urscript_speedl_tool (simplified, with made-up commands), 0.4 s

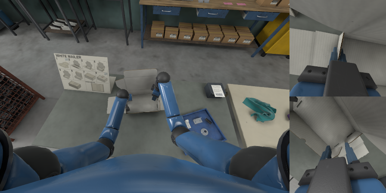R 77 721 454, -12 99 10, 41 -4 91, 46. L -145 819 480, -3 92 38, 100 0 9, 7. Base. Head 0 58. Camera 841, 0 85 53, 100 0 0

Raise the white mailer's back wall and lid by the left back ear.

right: speedl(in_tool([-0.066, 0.003, -0.008, 0.11, -0.11, -0.67]), a=5)
right: rq_move(129)
left: speedl(in_tool([0.000, 0.000, 0.000, 0.00, 0.00, 0.00]), a=5)
left: rq_move(255)
set_base([0.000, 0.000, 0.000])
set_head([0.00, 0.00])
